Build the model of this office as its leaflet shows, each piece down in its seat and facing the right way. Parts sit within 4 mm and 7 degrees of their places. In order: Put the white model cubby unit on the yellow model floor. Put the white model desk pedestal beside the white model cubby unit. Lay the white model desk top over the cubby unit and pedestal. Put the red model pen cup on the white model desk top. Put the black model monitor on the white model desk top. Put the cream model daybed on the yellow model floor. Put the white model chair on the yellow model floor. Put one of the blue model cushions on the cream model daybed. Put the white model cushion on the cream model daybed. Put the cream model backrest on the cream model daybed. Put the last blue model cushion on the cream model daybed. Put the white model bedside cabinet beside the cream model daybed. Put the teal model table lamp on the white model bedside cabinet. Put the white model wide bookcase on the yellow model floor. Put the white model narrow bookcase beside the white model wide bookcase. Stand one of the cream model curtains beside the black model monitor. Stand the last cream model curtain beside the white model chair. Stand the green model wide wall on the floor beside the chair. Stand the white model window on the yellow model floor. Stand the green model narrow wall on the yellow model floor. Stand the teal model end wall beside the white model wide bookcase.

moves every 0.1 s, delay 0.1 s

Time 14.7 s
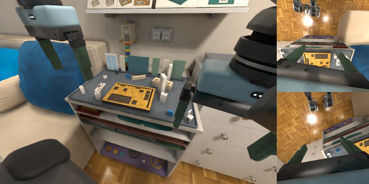C538 R533545273500600500412500547110e599503236 L457529308499600500412500547110e386495288 E528538

hold
E490490
E465465
E434434
E410411
E405407
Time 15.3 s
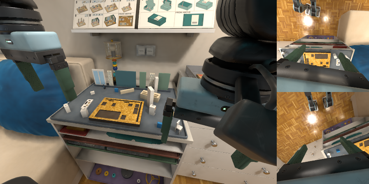C528 R524549277500600500405500532110e597507251 L445533298500600500405500531110e377499266 E519528

E423424
hold
hold
hold
hold
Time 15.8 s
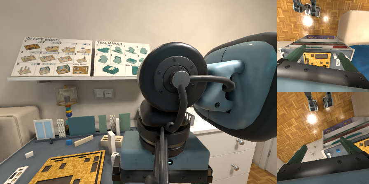C510 R507557281500600500400500501110e584515279 L425540277500600500400500500110e371507225 E500510

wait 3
B501501501
B504504503
B510509506
B516516509
B522521512
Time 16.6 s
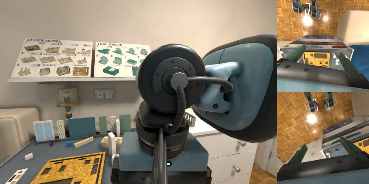C510 R507557282499600500400499500110e583515280 L424540277499600500400499500110e370507225 E500510

B526526515
B530530518
B533533519
B535535521
B536536522
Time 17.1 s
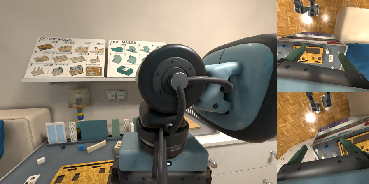C510 R507557281500600500400500500110e583515280 L424540277499600500400499500110e371507225 E500510

B537536522
B536536521
B535534520
B532532519
B529528517
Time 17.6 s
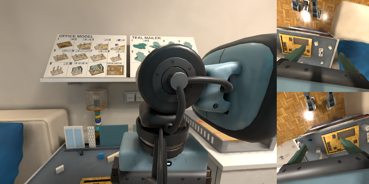C510 R507557281500600500400500500110e582515282 L425541277500600500400500500110e369507225 E500510

B524524515
B520519512
B515514509
B509509505
hold
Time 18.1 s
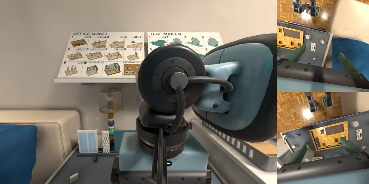C510 R507557281500600500400500500110e584515279 L425541276500600500400500500110e371507224 E500510

hold
hold
hold
hold
hold
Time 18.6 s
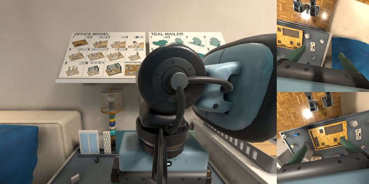C510 R507557281500600500400500500110e584515280 L424540277500600500400500500110e371507225 E500510

hold
R502500500
R512501505
R525503510
R540505515
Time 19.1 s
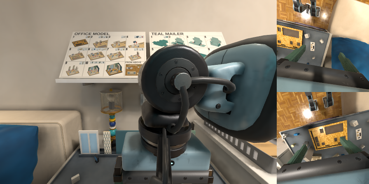C510 R511557283500600500400500500110e589517279 L425541277500600500400500500110e371507225 E500510

R551506519e544516488
R555506521e547516483
R557506521e544518481
R557506522e541520480
R557506522e536519479
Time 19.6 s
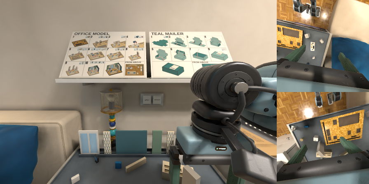C510 R539560294499600500400499500110e613527270 L424540276500600500400500500110e371507225 E500510

R557506522e532517478
R557507521e528516478
R555507521e524514479
R551506520
R540504515
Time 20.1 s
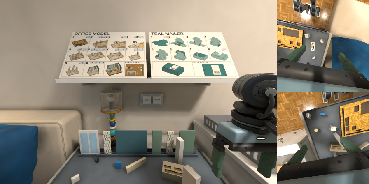C510 R567564305500600500400500500110e626534261 L424541277500600500400500500110e371507225 E500510

R525502510
R512501505
hold
hold
hold
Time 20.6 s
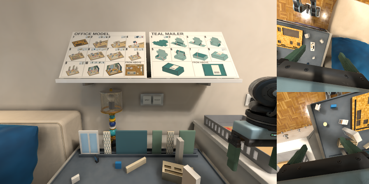C510 R579565309500600500400500500110e630538257 L425541277500600500400500500110e371507225 E500510

E500508
E500532
E500565
E500594
E500608
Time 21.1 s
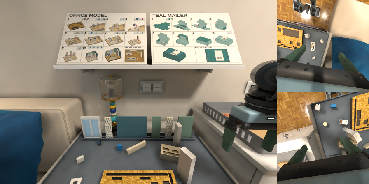C523 R579560309500600500400500500110e630532257 L425535277500600500400500500110e371502225 E500523

E500602
E500577
hold
hold
hold
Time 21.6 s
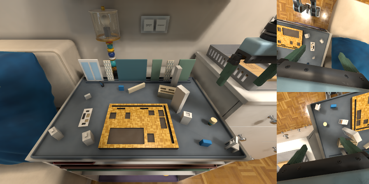C544 R579551312500600500400500500110e630523260 L425526280500600500400500500110e371493228 E500544

hold
hold
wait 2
L506510501499506500460
L514521501498514500460
L521533502496522501460
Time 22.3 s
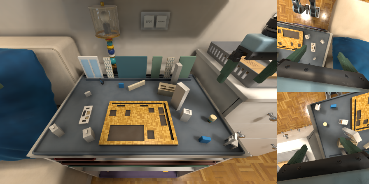C545 R579551313500600500400500500110e630523260 L426529280500600499400500506097e371493229 E500545

L527542504495528501460
L529547504495531502472
L529548504495532502500
L530548504495532503500
L530548505495532503500e524511550
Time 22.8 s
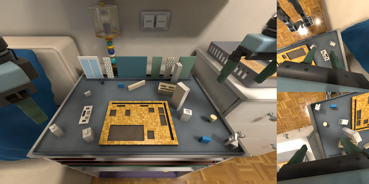C545 R579551313500600500400500500110e630523260 L443556283491599490422499562048e381491249 E500545

L528546505496531503500e521526555
L525542506497528503500e520533551
L520533504499521503500e518528539
L513521503500513502500e512522525
L506510501500507500500e505513512
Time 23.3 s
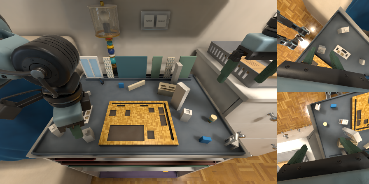C545 R579550313500600500400500500110e630523260 L455575285481598492457499590048e391505273 E500545

R500500500
L500500500500500500500
hold
hold
hold
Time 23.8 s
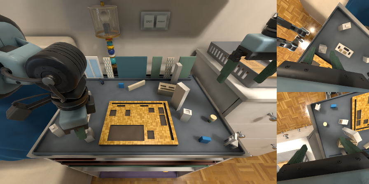C545 R579551313500600500400500500110e630523260 L456577285481598492459500591048e392506274 E500545

hold
L500507500e498510504
L500515501e496519508
L500521501500501500500e498519509
L501521501
L501519500500501500500
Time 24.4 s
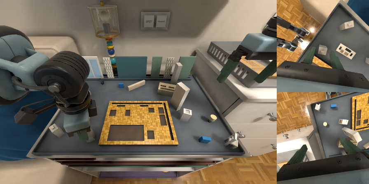C545 R579551313500600500400500500110e630523260 L456583285481598492459500591048e392513277 E500545

L500515500
L500509500
hold
hold
L500499500500500500479
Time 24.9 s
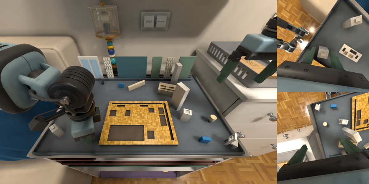C545 R579551313500600500400500500110e630523260 L456589286480598492460500592048e392515278 E500545

hold
hold
hold
hold
hold
L500488500500500500497
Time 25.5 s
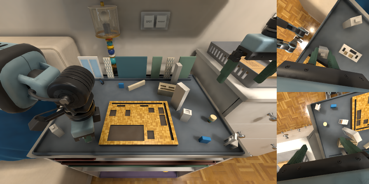C545 R579551313500600500400500500110e630523260 L456589286480598492460500592029e392515278 E500545

L500477501500498500500
L503475503500489499500
L505481505500478499500
L508489508499468499500e501497499
L510497510499461499500e501500501
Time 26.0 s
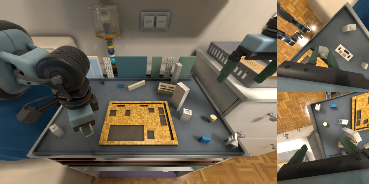C545 R579551313500600500400500500110e630523260 L457579287484598488440500580029e392510276 E500545

L510501511500459498500
L510501511501459498500
L510500511501459499500
L511500511501459499500e499499499
L511501512501459498500
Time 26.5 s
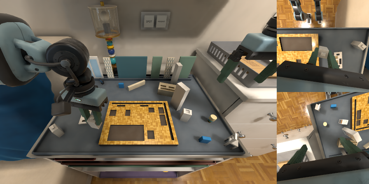C545 R579550313500600500400500500110e630523260 L463578293499598482401502515029e392508275 E500545

L510501512501459498500
L510500513501459499500
L510500513501459500500e502494498
L510501513501458500500e500502501
L509501513501459500500e501502502
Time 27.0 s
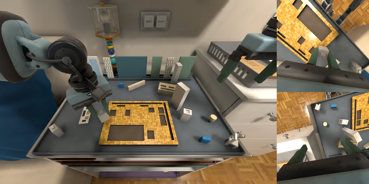C545 R579550313500600500400500500110e630523260 L469579301513599491424504435029e393506275 E500545

L509500513502459500500e501503503
L509500513502460500500e504500503
L508501513501461500500e505501504
L506501512501464500500e506505506
L504504508501475500500e502509506
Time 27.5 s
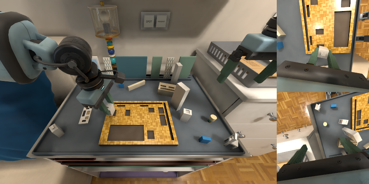C545 R579551313500600500400500500110e630523260 L473579308514599504487506401029e395508277 E500545

L502506505501486500500e502508505
L501505502500494500500
hold
hold
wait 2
L499502500500500501500
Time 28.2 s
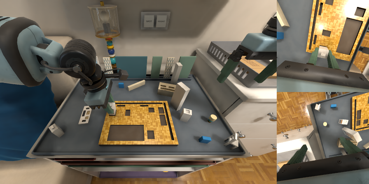C545 R579550313500600500400500500110e630523260 L474581309514599507500507400029e395510278 E500545

L499504501
L500505501
L500504500
L501502498
L503501497499499500500
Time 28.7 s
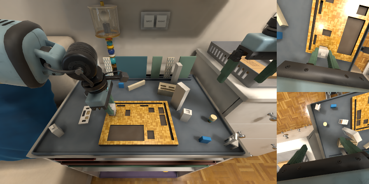C545 R579550313500600500400500500110e630523260 L474583309513599507500507400029e396510279 E500545

L502501498498499498500
L500501500496500496500
L499502500495500495500
L499503500496500495500
L500503500
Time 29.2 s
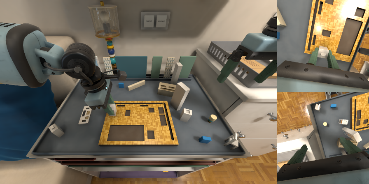C545 R579550313500600500400500500110e630523260 L474584309519598501501501400029e393513278 E500545

L500503500499500499500
hold
hold
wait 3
L500501500500500500511
hold
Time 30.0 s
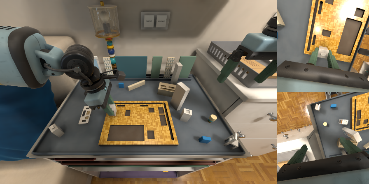C545 R579550313500600500400500500110e630523260 L474584309520598500501500400029e393514278 E500545

hold
hold
L500493500
L500482500e498496497
L499475499500502499500
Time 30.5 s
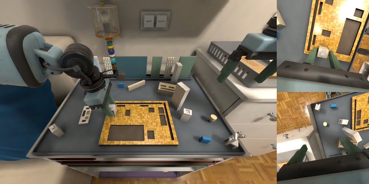C545 R579550313500600500400500500110e630523260 L474583309520598500501500400040e393513278 E500545

L496477498500505499500
L491484496500513498500
L484494492499524496500
L477500489498532495508e478519491
L473502487498538494500e479522491
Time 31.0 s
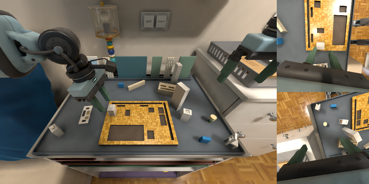C545 R579551313500600500400500500110e630523260 L468574306524597493474500403040e388513274 E500545

L472501487497540494500e483519492
L471502486496540495500e488515494
L470501486495540496500e491514496
L470502486495541497500
L469502486494541497500
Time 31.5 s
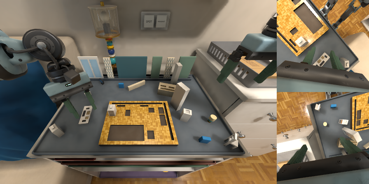C545 R579551313500600500400500500110e630523260 L451575298517593467411500453048e379524270 E500545

L468501486493541498500
L467501487493541500500
L468501488494540501500e503490500
L468501489494540501500e504482498
L469500490494538502500e503483497
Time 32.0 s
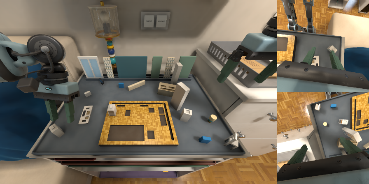C545 R579550313500600500400500500110e630523260 L435575291490588453402500520048e379524270 E500545

L473500492494533503500e501491498
L481501495496523502500e502493499
L489501498498513501500e501493498
L495500499500506501500
hold
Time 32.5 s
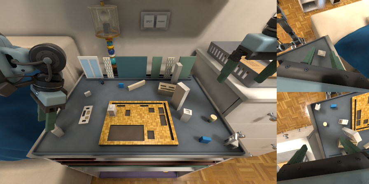C545 R579550313500600500400500500110e630523260 L424576288467584456420500560048e379518269 E500545

hold
hold
hold
L500508500
L500516500
L500520500500501500500
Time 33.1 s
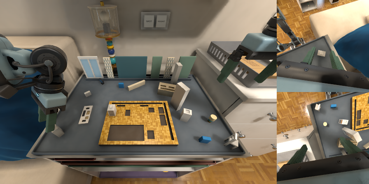C545 R579550313500600500400500500110e630523260 L424579288466584456421500561048e379519269 E500545

L500521501500502500500
L500519500
L500516500
L500509500
hold
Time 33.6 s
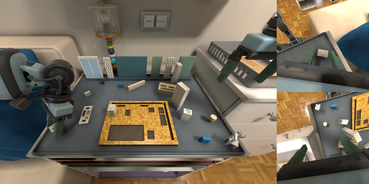C545 R579550313500600500400500500110e630523260 L424588288465583457422500562048e380522271 E500545

L500500500
L500500500500500500479
hold
hold
hold
hold
